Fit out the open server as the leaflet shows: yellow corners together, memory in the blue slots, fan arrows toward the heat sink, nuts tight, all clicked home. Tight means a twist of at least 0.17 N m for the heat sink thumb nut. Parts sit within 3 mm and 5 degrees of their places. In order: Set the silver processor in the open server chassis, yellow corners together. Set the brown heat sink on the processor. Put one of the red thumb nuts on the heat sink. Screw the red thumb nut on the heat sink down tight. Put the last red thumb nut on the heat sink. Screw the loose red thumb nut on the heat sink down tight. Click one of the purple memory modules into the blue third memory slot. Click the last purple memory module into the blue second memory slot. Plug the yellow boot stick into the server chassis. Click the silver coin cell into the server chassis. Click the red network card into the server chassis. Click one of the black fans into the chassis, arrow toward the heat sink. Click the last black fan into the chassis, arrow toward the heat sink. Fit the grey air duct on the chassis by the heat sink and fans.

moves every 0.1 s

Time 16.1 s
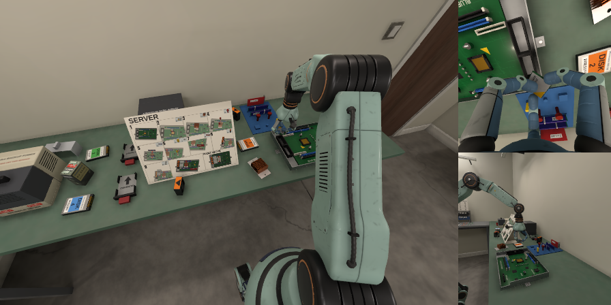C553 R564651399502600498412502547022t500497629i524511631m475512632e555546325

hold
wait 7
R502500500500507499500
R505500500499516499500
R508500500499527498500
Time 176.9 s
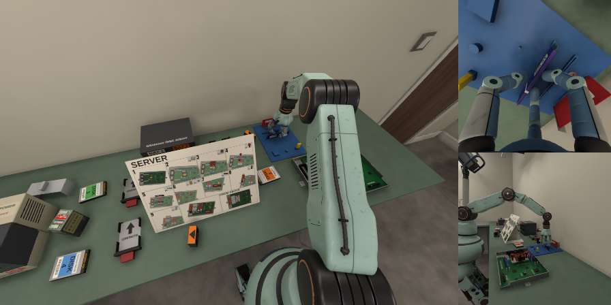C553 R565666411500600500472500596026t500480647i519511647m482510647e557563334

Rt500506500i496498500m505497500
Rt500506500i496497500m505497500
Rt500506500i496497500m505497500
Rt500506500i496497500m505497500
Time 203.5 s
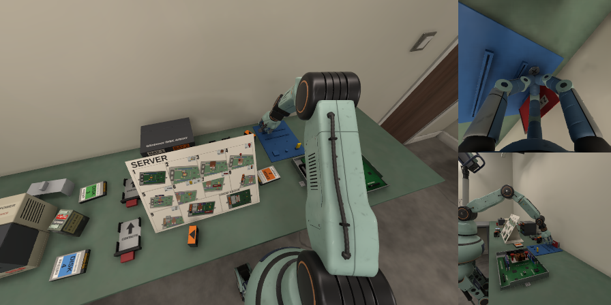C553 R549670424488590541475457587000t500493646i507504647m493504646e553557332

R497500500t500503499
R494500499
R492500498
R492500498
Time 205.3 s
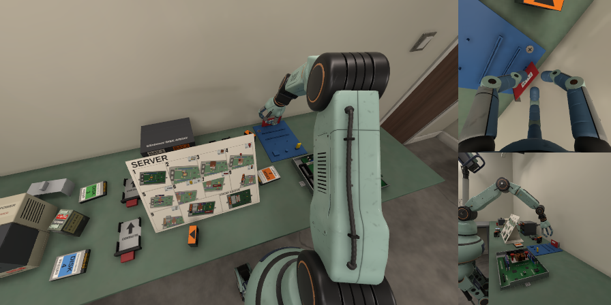C553 R550647419483592534459462583027t500478646i518511647m482511646e554544324

R535496475491464494500
R536500474492463493500t500501500
R536500473493462492500
R535501473494462491500
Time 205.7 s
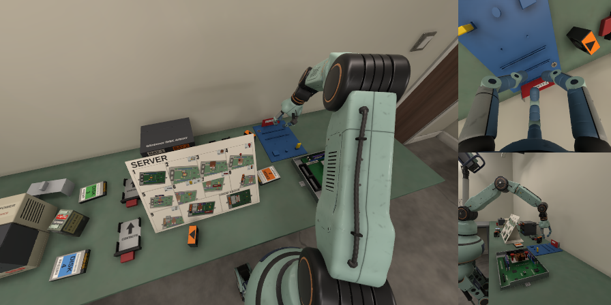C553 R565646408480597513418476552028t500478646i519511647m481511646e562545324

R535502473495462490500
R535501473496462489500
R534502474498463489500
R530508476500465489500
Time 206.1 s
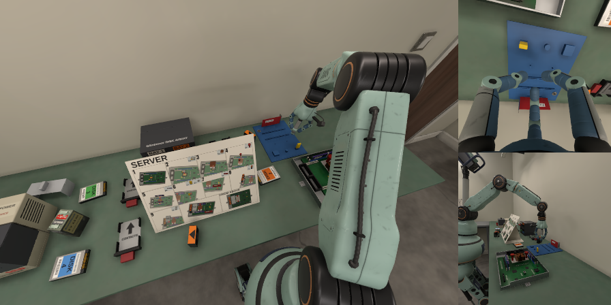C553 R580647396491600500400491500027t500478646i519511647m481511646e566543322

R525514480501470491500
R515519487500482494500
R507521494
R503515498
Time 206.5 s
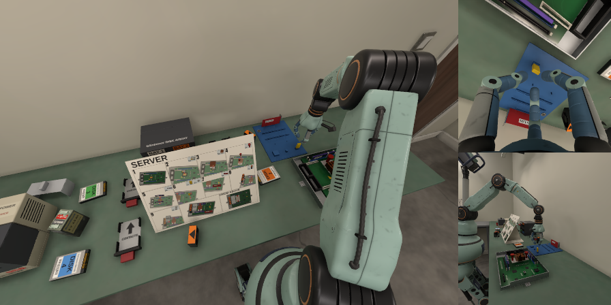C553 R588654390500600500404500471027t500478646i519511647m481511646e567543321

R501506499500500500500
hold
hold
R500506501500503500500
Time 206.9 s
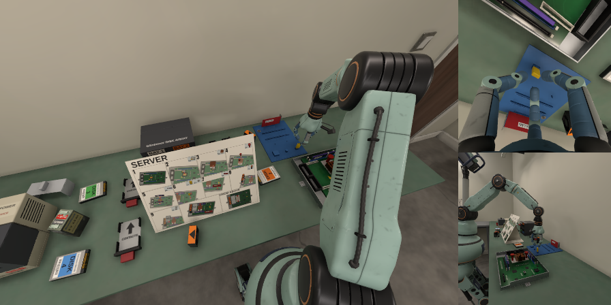C553 R588656389500600500404500471027t500478646i519511647m481511646e567544321

R500512501500505500500
R500513501
R500512500
R500511500
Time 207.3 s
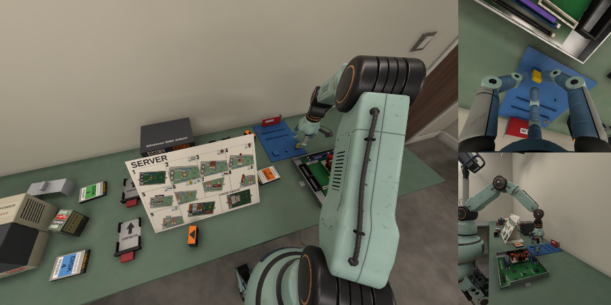C553 R588661390500600499403500476027t500478646i519511647m481511646e568546323

R500511500
R500507500
hold
hold
Rt500504500i496497500m504498500
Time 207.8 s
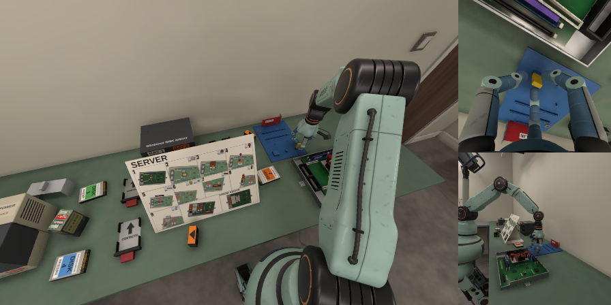C553 R588664390500600500403500476027t500478646i519511647m481511646e568548324

hold
Rt500504500i496497500m504498500
Rt500504500i495498500m504497500
Rt500504500i495498500m504498500
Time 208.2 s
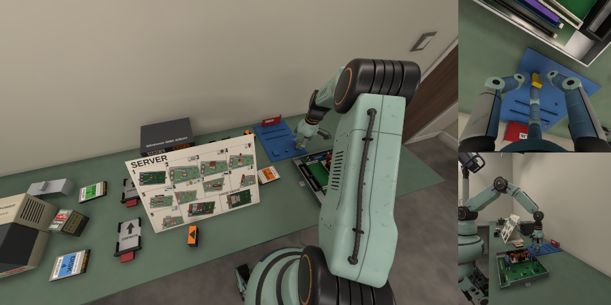C553 R588664390500600500403500475018t500483646i515508647m485509647e568548324

Rt500504500i495498500m504497500
Rt500504500i495497500m504498500
Rt500504500i495497500m504497500
Rt500504500i500500499m500500499
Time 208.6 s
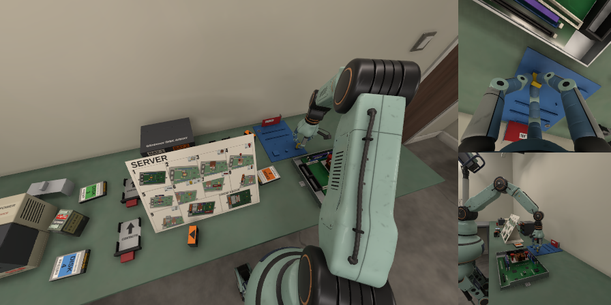C553 R588664390500600500403500475009t500488647i510506648m488506647e568548324

Rt500501500i497498499m503499499
Rt500508495i486492491m514493492
Rt500516490i476486483m524487484
Rt500521486i470484476m529484477
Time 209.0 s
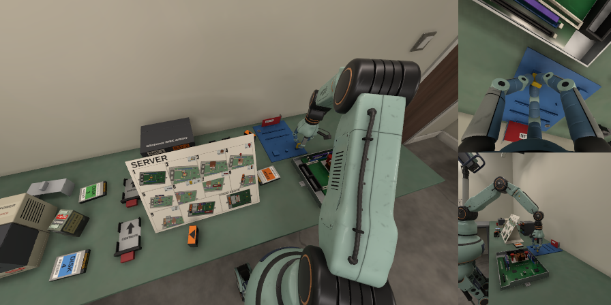C553 R588664390500600500403500475005t500490646i509504646m490505646e568548324

Ri471485477m528485478
hold
Rt500519488
hold
R501499500
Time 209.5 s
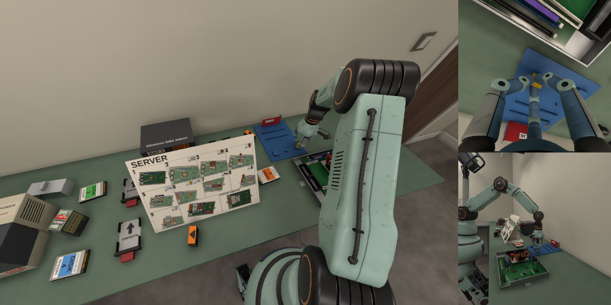C553 R588664390500600500403500475004t500491645i509504646m490505646e568548324

R501494500
R500487500
R500478500
R502471499
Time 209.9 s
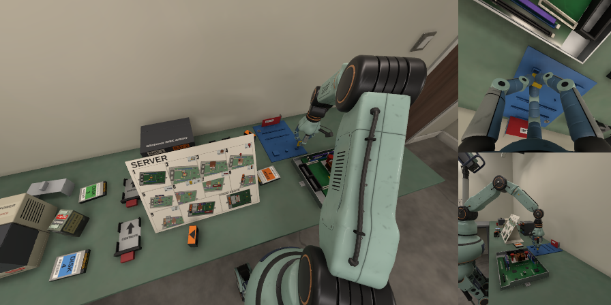C553 R588658390500600500403500475004t500491645i509504646m490505646e567545322

R514466494
R529467488
R543478482
R552491478i471487478m528486479
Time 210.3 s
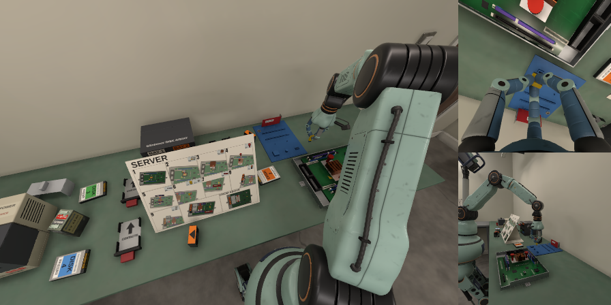C553 R597646386500600500403500475004t500491645i509504646m490505646e571539316

R556496476499499500500
R555497476
R556497476499499500500
R556497476
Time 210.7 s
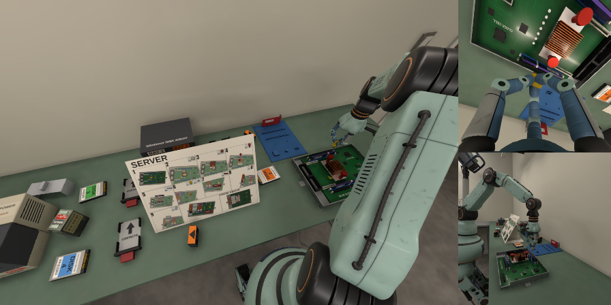C553 R624644375499600499403499474004t500491645i509504646m490505646e583539312

R556498475500499500500
R555500476500499500500
R549512479
R540525484
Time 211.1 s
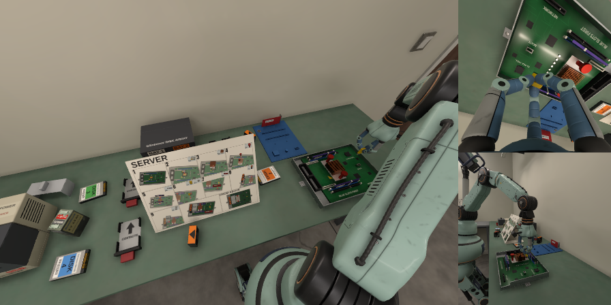C553 R645644366498600499404498473004t500491645i509504646m490505646e595544309

R523530490m529487478
R509527496
R501515499
hold
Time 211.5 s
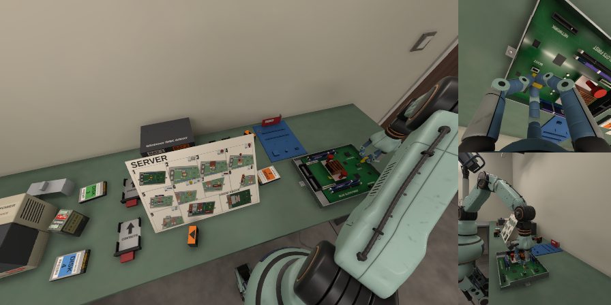C553 R653656362499600499404498473003t500491645i509504646m490505646e601550310

hold
Rt500518489i470487477
hold
R500502501499500501500
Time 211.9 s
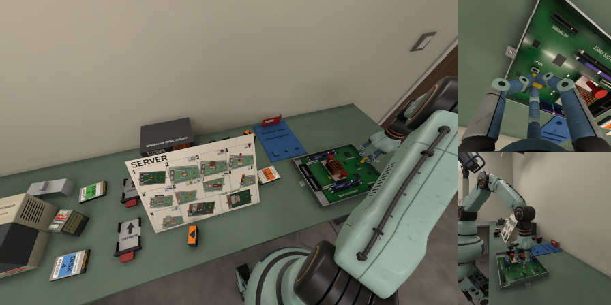C553 R653656362499600499404498473003t500491645i509504646m490505646e600550310

R501504501
R501505501499500501500
R501504501
R500504501499500501500
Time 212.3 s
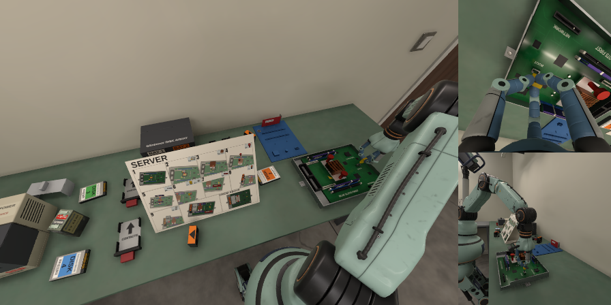C553 R653658363497600497404497473003t500491645i509504646m490505646e601552311

R500504501
R500504501
R500503500
R500503500
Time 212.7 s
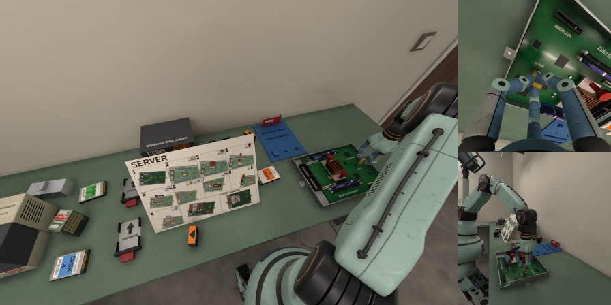C553 R653659363497600497404496473003t500491645i509504646m490505646e602554311

R500503500
R500503500
R500503500
R500504500i469488477m530487478
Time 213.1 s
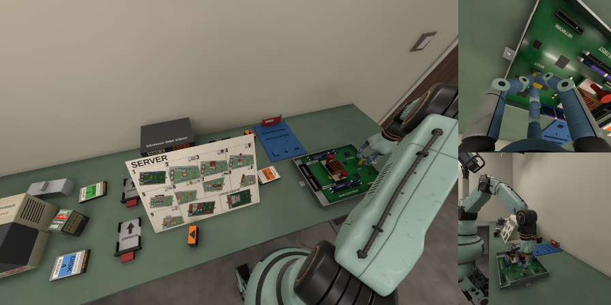C553 R653660363497600497404496473003t500491645i509504646m490505646e602554312

R500504500
hold
hold
R500505500
R500507500
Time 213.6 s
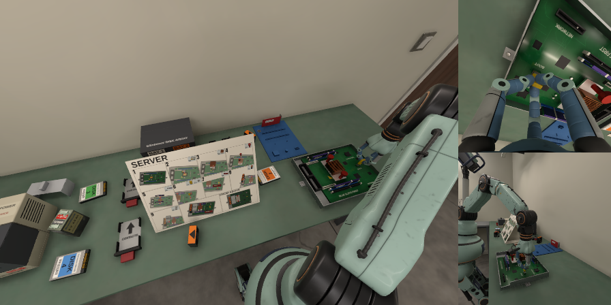C553 R653661363497600497404496473003t500492645i508505646m490505646e603555312

R500509500
R500509500
R500510500t500517490
R500512500
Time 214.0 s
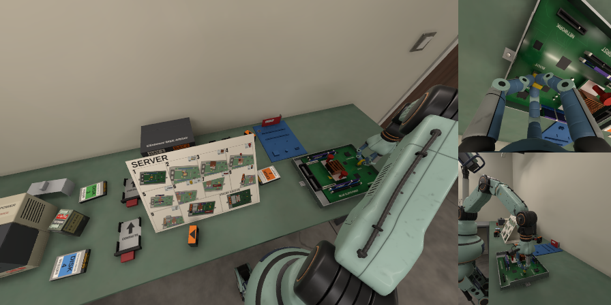C553 R654661364497600497404496473003t500492645i508505646m490505646e603555312

R500513500t500518488i472484478m527485479
R500511500
R500511500
hold
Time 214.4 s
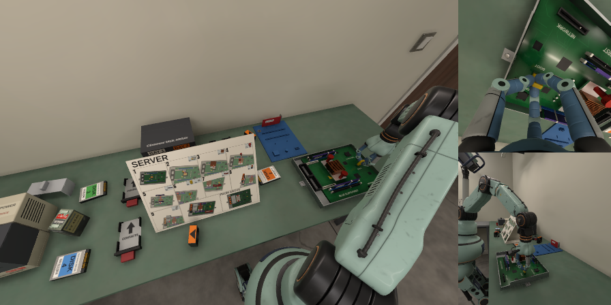C553 R654663364497600497404496473003t500492644i509504646m491505645e603556313

R500509500
R500507500
R500505500
R500504500
hold
R500504500
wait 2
R500500500
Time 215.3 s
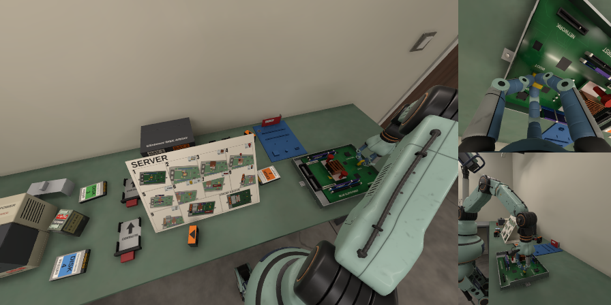C553 R654662363497600497404496473003t500492644i509504646m490505645e603555312

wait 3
R501502500t500512494i482491488m517491489
R500503500t500502499i497498499m503498499
R500504500t500498500i501501500m499501500
Rt500496500i503502500m497502500
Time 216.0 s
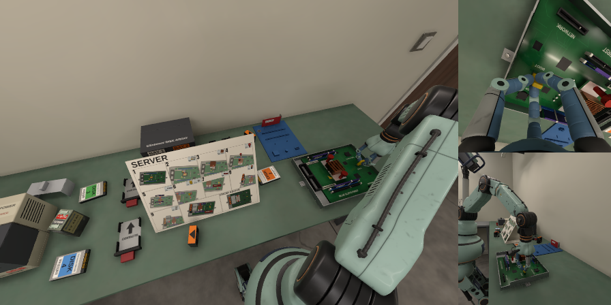C553 R654662363497600497404496473006t500490645i510504647m489505646e603555312

Rt500493501i507505500m495504500
Rt500491501i508506500m494505500
Rt500494501i506505500
Rt500497501i502502500m498502501
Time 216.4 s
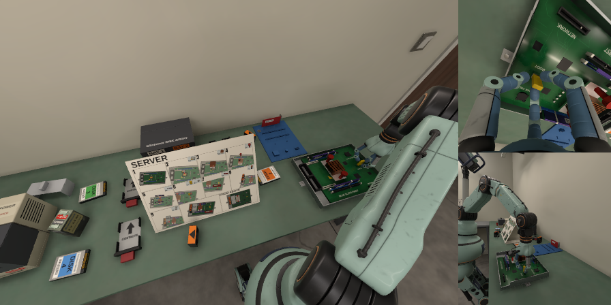C553 R653663363497600497404496473023t500481646i518510646m483510646e603556312

Rt500499501i500501500
hold
R500497500
R500490500
R500487500
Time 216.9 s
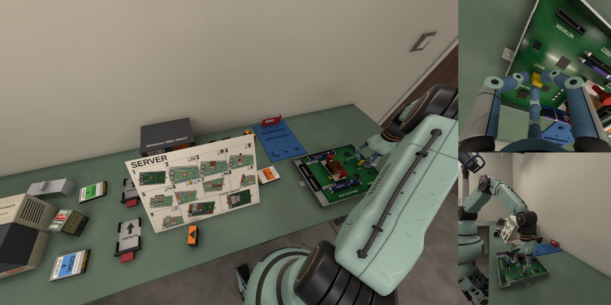C553 R653661363497600497404496473023t500481647i517510646m483510647e602555312

R500492500
hold
hold
Rt500498501i501501501m498501501
Rt500486504i512507504m488507504
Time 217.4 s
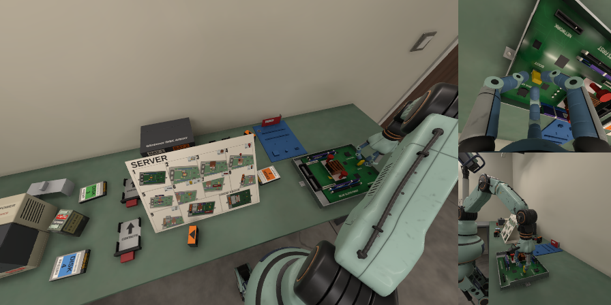C553 R653659363497600497404496473025t500479647i518511647m482511647e602554311

Rt500465506i531518506m469518506
Rt500452502i545526501m455526501
Rt500454496i542524496m457524495
Rt500469494
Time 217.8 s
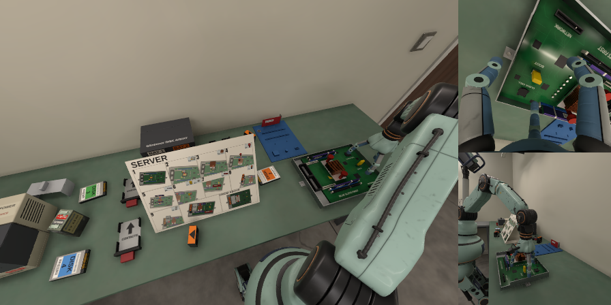C553 R653659363497600497404496473129t500428650i563536650m437536650e602554311

hold
Rt500494498i505503498m495503498
hold
hold
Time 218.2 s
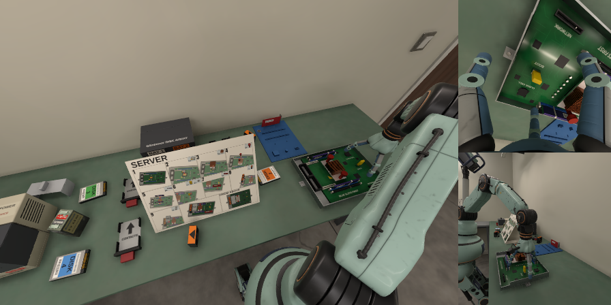C553 R653659363497600497404496473142t500418647i571541647m429541646e602554311

R491497506t500510500i492495500m509495500
R481495512t500513500i490494500m511494500
R475493515500499499500t500512500i490495500m510494500
R473492516t500508500i491495500m510495500
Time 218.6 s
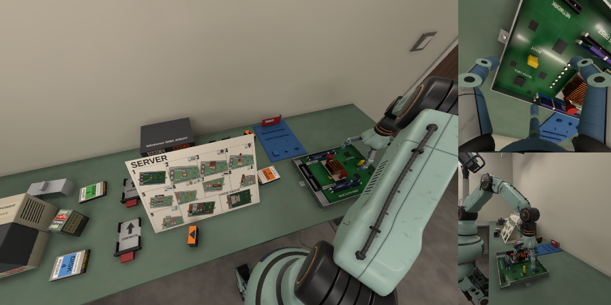C553 R645657368498600497404497472123t500431647i560535647m440535647e598552313

R473492516501500500500t500506500i491495500m510494500
R473493516501500500500t500505500i491495500m510494500
R474493516t500505500i491495500m510494500
R473492517501500499500t500506500i491495500m510494500
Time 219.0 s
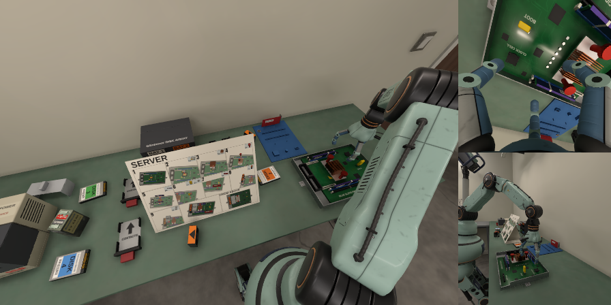C553 R634654375498600498404498473101t500438647i549529647m452528647e591548315

R473492516t500508500i491494500m510494500
R473493516t500508500i491494500m510494498
R473492517t500509499i490494496m510494493
R474492517501500500500t500508500i490494492m510494490
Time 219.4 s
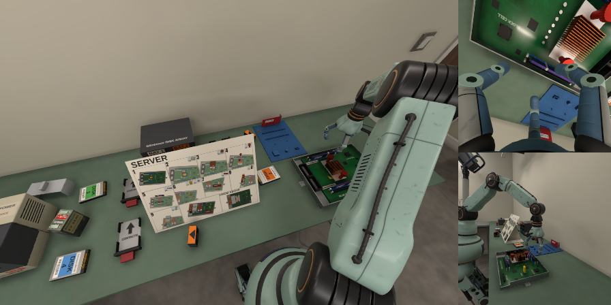C553 R622650382499600498404499473074t500448647i538522645m465520643e584546317

R473493516t500508500i490494489m511494488
R473494516501499499500t500512495i490494489m510494492
R473494516t500512492i490495493m510495496
R472494516t500511489i491495497m507496499
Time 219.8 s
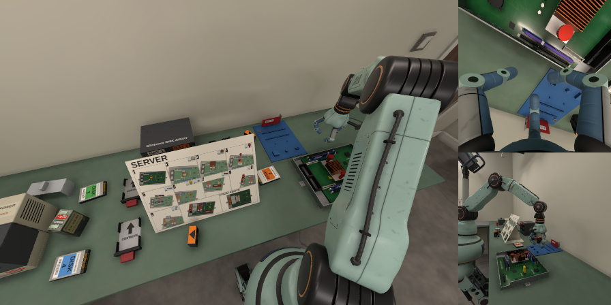C553 R610648389500600500404500472046t500462641i525515633m477513633e578545319

R473496515501500500500t500512490i493496499
R472497515t500510493
R471498515t500508497
R472499515t500505500
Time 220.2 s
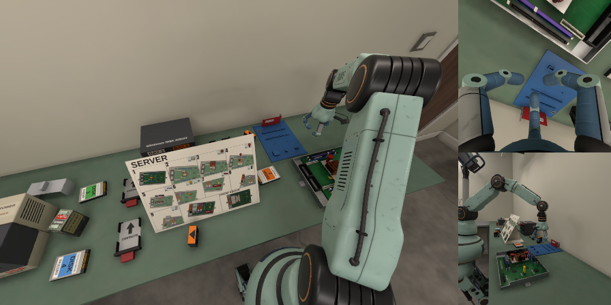C553 R598646395501600500404501472032t500474633i520511633m480512633e572545321

R472499515t500504500
R471500514t500496501i495497497m505497497
R471501514t500502500i500500499m501500500
R471502513i501501500
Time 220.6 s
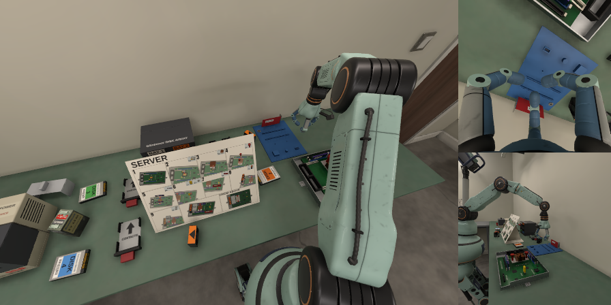C553 R587646401501600500404501472029t500473633i517510631m482510632e566547324

R471502513t500504499m498501501
R471502514i501501501
R471502514
R471502513
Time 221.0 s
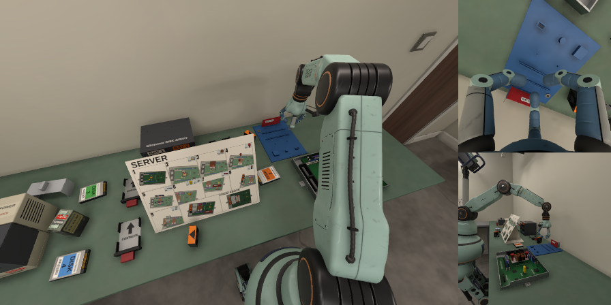C553 R572647407501600500404501472029t500477632i520512632m481511633e560551327

R471501513
R471501514
R471502514
R470502514
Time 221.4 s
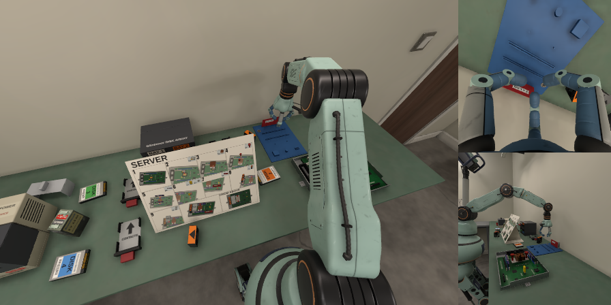C553 R560648413501600500404501472029t500477632i520512632m481511633e555555331

R471502514
R471502513
R471504513
R473507513
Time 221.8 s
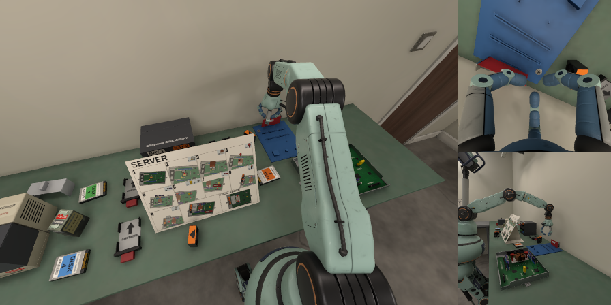C553 R547649419501600500404501472029t500477632i520512632m481511633e549562334

R478516511
R485524508
R492530504
R497531502
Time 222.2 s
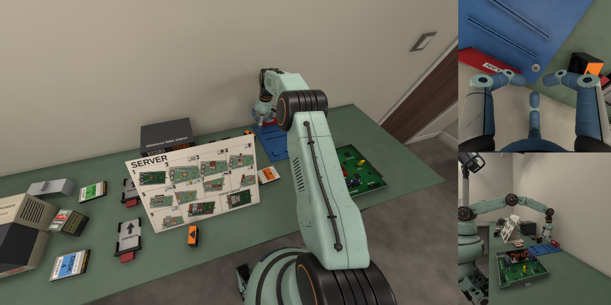C553 R541660421501600500404500472029t500477632i520512632m480511633e545572338

R500529500
R500525500
R500515500
hold
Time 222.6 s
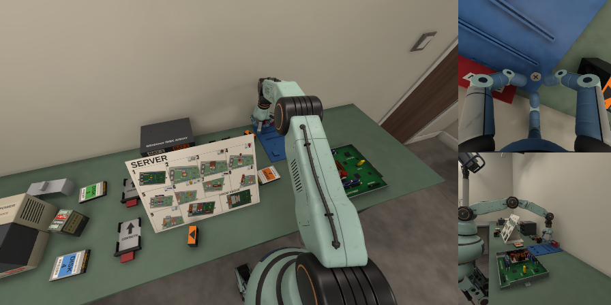C553 R541668422500600500404500472029t500477632i520512632m481511633e545577339

hold
hold
R501503498
R500506497
R500508499
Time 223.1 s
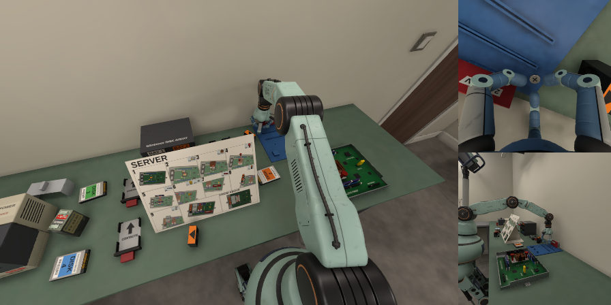C553 R541670421500600500404500472029t500477632i520512632m481511633e545577339

R500509500
R500508500
R500506500
R500505500
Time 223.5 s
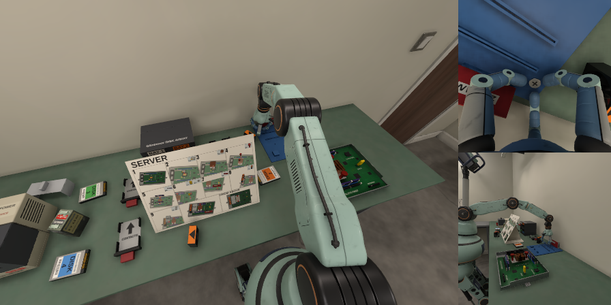C553 R541673421500600500404500472029t500477632i520512632m480511633e545579340

R500505500
R500503500
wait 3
R500501500
hold
hold
Rt500505500i496497500m504498500
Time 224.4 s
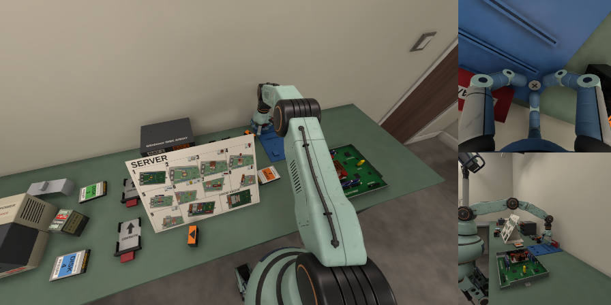C553 R541674421500600500404500472029t500478632i520512632m480511632e545579340

hold
Rm504498500
Rt500504500i496498500m504498500
Ri496498500m504498500
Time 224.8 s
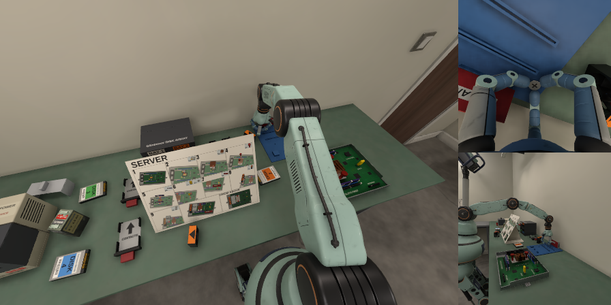C553 R541674421500600500404500472018t500483632i515509632m485509632e545579340

Rt500503500i496498500m504498500
Rt500504500i496498500m504498500
Rt500499500i499500500m500499500
Rt500501498i497498497m503498497
Rt500502497i496497496m504497496
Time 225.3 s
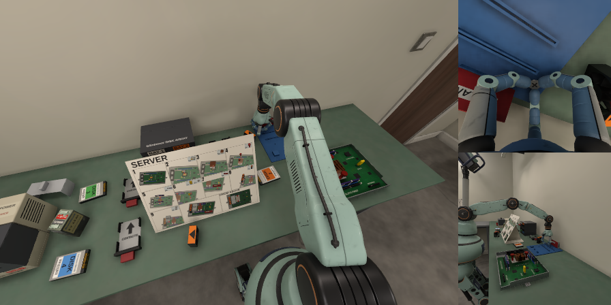C553 R541674421500600500404500472015t500484632i513508632m486508633e545579340

Ri496498497
Rt500502499m504498498
hold
Rt500503499i496498498
Ri495497497m505497497
